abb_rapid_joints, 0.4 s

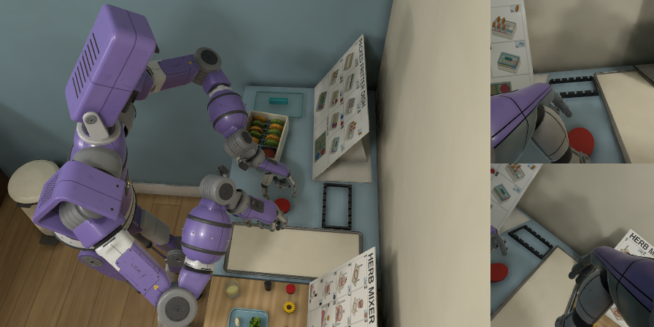R joints 61 35 -47 129 31 -106 60, 435 -101 183, -1 0 -100, 100 -1 -1, 63, tips 15 8 125, 23 86 125, 6 85 126, -10 40 66. L joints 74 47 -90 114 19 -53 108, 475 71 52, 9 -45 -89, -98 -20 0, 44, tips 15 -6 124, 15 -87 126, 6 -44 74, -10 -40 66. Torso joints 504. Base. Camera 512 -770 1395, -9 58 -81, 100 5 -8
T_ROB_R: MoveAbsJ [60.6,34.6,-47.1,129.2,30.5,-105.9,59.6], vmax, fine, tool0;
T_ROB_R: g_MoveTo 62.8;
T_ROB_R: Set_thumb [15.0,7.7,124.5];
T_ROB_R: Set_index [23.5,85.7,125.3];
T_ROB_R: Set_middle [5.9,85.4,125.5];
T_ROB_R: Set_ring [-9.9,40.0,66.0];
T_ROB_L: MoveAbsJ [73.8,47.4,-90.0,113.7,18.9,-53.4,108.3], vmax, fine, tool0;
T_ROB_L: g_MoveTo 44.3;
T_ROB_L: Set_thumb [15.1,-6.2,124.3];
T_ROB_L: Set_index [14.7,-87.2,125.6];
T_ROB_L: Set_middle [6.2,-43.7,73.9];
T_ROB_L: Set_ring [-9.6,-40.4,65.7];
Set_torso [503.7];
Set_base [0.0,0.0,0.0];

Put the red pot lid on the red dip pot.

T_ROB_R: g_MoveTo 63.0;
T_ROB_R: Set_thumb [15.1,7.4,124.5];
T_ROB_R: Set_index [23.4,85.9,125.3];
T_ROB_R: Set_ring [-10.4,40.2,65.7];
T_ROB_L: MoveAbsJ [69.2,45.7,-89.9,108.5,13.5,-49.4,109.2], vmax, fine, tool0;
T_ROB_L: g_MoveTo 44.5;
T_ROB_L: Set_thumb [14.3,-6.2,124.3];
T_ROB_L: Set_index [14.7,-87.4,125.6];
T_ROB_L: Set_middle [6.2,-43.8,73.4];
T_ROB_L: Set_ring [-9.6,-40.4,65.8];
Set_base [0.0,-0.1,0.0];
